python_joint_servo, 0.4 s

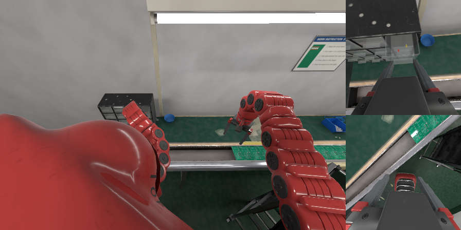R joints 5 33 -21 2 6 -35 38, 640 97 353, 0 0 -100, 0 -100 0, 80. L joints 79 9 -30 27 -42 -33 -40, 430 649 270, 41 40 -82, 71 -71 1, 55. Torso joints 806. Camera 143 61 915, 50 49 -72, 70 -71 0
right.servo_j([0.090, 0.576, -0.370, 0.035, 0.110, -0.610, 0.671])
right.gripper.move(0.080)
left.servo_j([1.371, 0.154, -0.528, 0.466, -0.735, -0.577, -0.706])
left.gripper.move(0.055)
torso.move(0.806)

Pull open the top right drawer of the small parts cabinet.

right.servo_j([0.094, 0.575, -0.372, 0.035, 0.108, -0.608, 0.671])
left.servo_j([1.172, 0.124, -0.488, 0.567, -0.799, -0.630, -0.851])
left.gripper.move(0.045)
torso.move(0.807)
